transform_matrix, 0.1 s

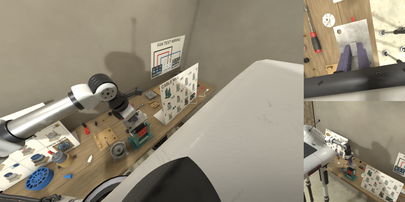R 505 -183 221, 0 -34 -94, -100 -1 0, 13. Base. Camera 232 -55 607, 54 -48 -69, -66 -75 0
matrix: 0.008 -1.000 0.001 0.505 -0.941 -0.007 -0.339 -0.183 0.339 0.002 -0.941 0.221; gripper: 0.013
base: 0.000 0.000 0.000

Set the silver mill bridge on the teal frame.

matrix: 0.008 -1.000 0.002 0.504 -0.939 -0.009 -0.344 -0.195 0.344 0.001 -0.939 0.204; gripper: 0.008
